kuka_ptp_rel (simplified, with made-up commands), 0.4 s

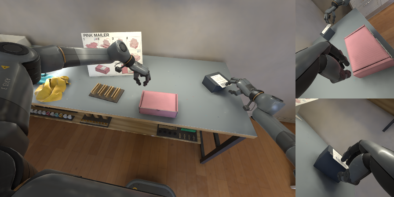R joints 31 51 -38 49 -10 30 61, 736 -401 82, 61 20 -76, 66 40 64, 30, tips 17 24 123, 26 70 125, 6 70 125, -13 40 67. L joints 82 58 -100 71 -35 49 103, 624 134 135, 2 1 -100, -20 98 0, 11, tips 17 -33 124, 25 -61 125, 6 -61 125, -13 -40 66. Torso joints 638. Base. Head 10 50. Camera 126 13 608, 63 11 -77, 17 -98 0

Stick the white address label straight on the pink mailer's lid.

R: PTP_REL {A1 2.62, A2 -2.16, A3 -0.98, A4 -3.42, A5 0.21, A6 0.51, A7 -0.72}
R: GRIP(22.2)
R: SET_thumb({thumb_x 0.2, thumb_y 4.8, thumb_z -0.2})
R: SET_index({index_x -1.0, index_y -6.5, index_z -0.2})
R: SET_middle({middle_x 0.0, middle_y -4.6, middle_z -0.1})
L: PTP_REL {A1 -0.11, A2 -0.07, A3 0.04, A4 -0.24, A5 0.11, A6 0.13, A7 -0.18}
